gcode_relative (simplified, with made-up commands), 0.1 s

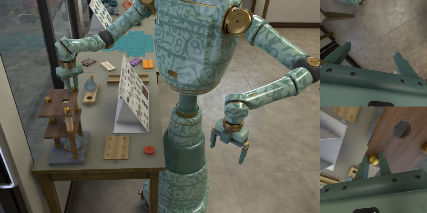R 478 -325 306, 0 0 -100, 100 -4 0, 24. L 330 420 290, 0 0 -100, 0 100 0, 110. Base. Camera 1099 753 1051, -62 -53 -58, -67 74 3

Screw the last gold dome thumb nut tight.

T1 G91 G1 X-0.1 Y0.1 Z1.0 A0.0 B-0.2 C1.5 S39.3
